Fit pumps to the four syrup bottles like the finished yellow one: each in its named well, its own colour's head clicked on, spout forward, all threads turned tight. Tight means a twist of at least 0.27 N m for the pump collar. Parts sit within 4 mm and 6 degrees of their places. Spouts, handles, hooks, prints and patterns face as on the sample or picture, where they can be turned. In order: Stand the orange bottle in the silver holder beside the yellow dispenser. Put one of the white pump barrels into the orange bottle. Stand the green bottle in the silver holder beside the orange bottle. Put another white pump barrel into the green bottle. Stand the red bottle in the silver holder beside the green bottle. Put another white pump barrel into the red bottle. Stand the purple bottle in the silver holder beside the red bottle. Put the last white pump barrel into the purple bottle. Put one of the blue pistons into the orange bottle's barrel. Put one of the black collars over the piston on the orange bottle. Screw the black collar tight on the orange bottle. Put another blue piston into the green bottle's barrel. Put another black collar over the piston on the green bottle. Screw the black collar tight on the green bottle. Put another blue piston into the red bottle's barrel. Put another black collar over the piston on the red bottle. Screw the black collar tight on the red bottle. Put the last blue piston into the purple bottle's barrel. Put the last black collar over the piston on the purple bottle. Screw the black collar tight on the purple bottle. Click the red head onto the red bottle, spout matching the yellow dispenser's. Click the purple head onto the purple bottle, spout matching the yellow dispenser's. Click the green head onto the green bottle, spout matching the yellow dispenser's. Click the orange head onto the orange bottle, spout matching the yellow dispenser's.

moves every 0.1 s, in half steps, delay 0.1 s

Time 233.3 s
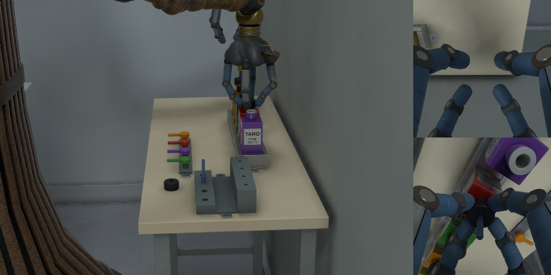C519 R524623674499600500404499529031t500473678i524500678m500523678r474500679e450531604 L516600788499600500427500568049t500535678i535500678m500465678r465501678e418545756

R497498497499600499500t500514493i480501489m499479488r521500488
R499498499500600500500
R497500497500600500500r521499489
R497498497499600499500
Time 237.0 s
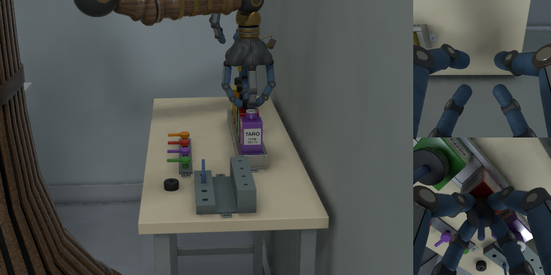C519 R525623674501600500504500400030t500473678i525498678m504523678r476502678e431542627 L516600788499600500427500568049t500535678i535500678m500465678r465501678e418545756

R497498497500526500500t502519490m489473484
Rt502519490i473511484r525489485
Rt502519490i473512484m488473484r525488485
Rt502519490m487473484r525487485
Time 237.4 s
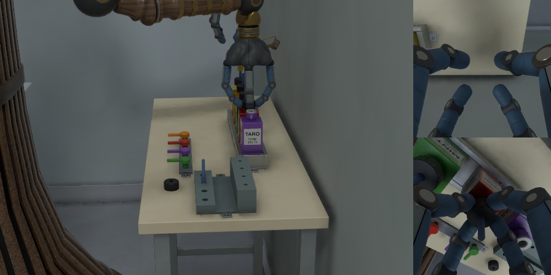C519 R525623674501600500494500400030t500473678i525497678m504523678r476503678e431542627 L516600788499600500427500568049t500535678i535500678m500465678r465501678e418545756

Rt502515492i478504488m495479488r519495489
R497496497t500505498i492503497m497493497r507497497
Rt500499500i501500500m500501500r499500500
R497494497t500499500i501501500
Rt500498500i501501500m499502500r498499500
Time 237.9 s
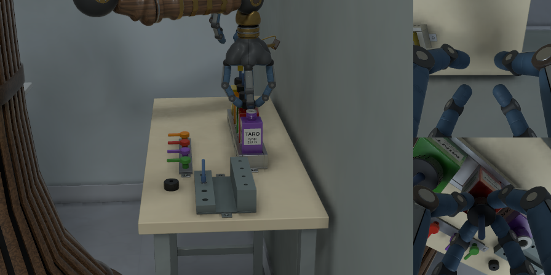C519 R524623674501600500494500400033t500472679i527496679m506524678r475504678e431542627 L516600788499600500427500569049t500535678i535500678m500465678r465501678e418545756

R499496499t500498499i501502499m498502499r498499499
R499492499t500496499i503502499m498504499r495499499
R499482499i503502499r496500500
R499470499t500499500
